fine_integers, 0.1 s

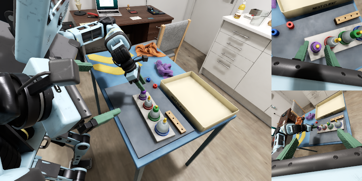R 317 -167 420, 58 64 -50, 49 -77 -41, 110. L 489 163 122, 55 -12 -83, -21 -98 0, 45. Base. Camera 356 -393 638, 12 70 -70, 99 -11 7
31684,-16656,41992,-22581,-3872,-10451,11000,48878,16293,12205,29304,-3156,9019,4499,0,0,0

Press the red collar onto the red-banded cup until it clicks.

31683,-16647,41972,-22585,-3872,-10453,11000,49610,17965,13977,29398,-2829,9043,4499,3,-2,0
